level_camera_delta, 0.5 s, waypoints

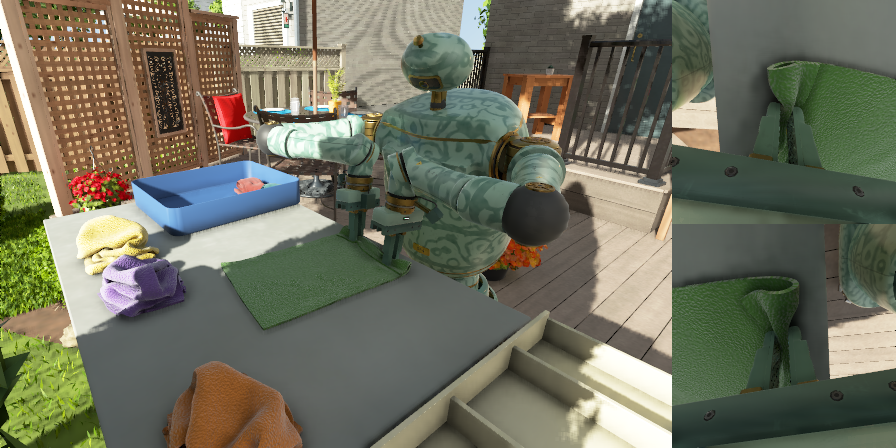R 56 414 901, -3 99 -15, 75 12 65, 11. L 127 414 776, -10 99 -4, -82 -11 -56, 10. Base. Camera 1232, 0 39 92, 100 -1 0

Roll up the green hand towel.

R497497498502500496496 L497497498503499497494 B500500500
